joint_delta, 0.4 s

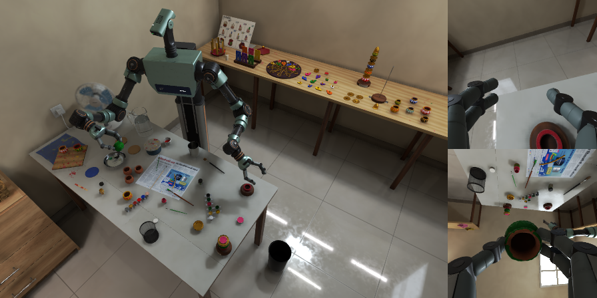R joints 38 21 90 79 -101 -146, 586 -167 382, 16 84 -52, -99 16 -5, 37, tips 0 -27 146, 12 26 146, -12 27 147. L joints -3 37 99 -15 -78 149, 480 595 158, 32 75 -59, 81 -54 -25, 67, tips 0 43 145, 12 -41 147, -12 -41 146. Torso joints 766. Base. Camera 1429 653 1377, -67 -18 -72, -22 97 -3

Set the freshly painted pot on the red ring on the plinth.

R500499502499500501485t500514496i500489497m500488497 L499501499502501501500t500500500i500500500m500500500 B505606524
